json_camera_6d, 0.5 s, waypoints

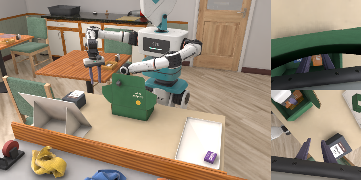R -265 -57 1587, 1 89 46, -91 20 -37, 40. L -57 101 1566, 1 89 45, -94 -15 32, 35. Base. Camera 845, -1 -89 -45
{"right": {"position": [-0.265, -0.057, 1.587], "rotation": [0.424, 0.409, -0.808, -0.906, 0.202, -0.373], "gripper": 0.040}, "left": {"position": [-0.057, 0.101, 1.566], "rotation": [-0.352, 0.428, -0.832, -0.936, -0.150, 0.319], "gripper": 0.035}, "base": [0.000, 0.000, 0.000]}

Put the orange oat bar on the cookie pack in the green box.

{"right": {"position": [-0.265, -0.057, 1.587], "rotation": [0.424, 0.409, -0.808, -0.906, 0.201, -0.373], "gripper": 0.040}, "left": {"position": [-0.057, 0.112, 1.571], "rotation": [-0.349, 0.427, -0.834, -0.937, -0.150, 0.316], "gripper": 0.048}, "base": [0.000, 0.000, 0.000]}
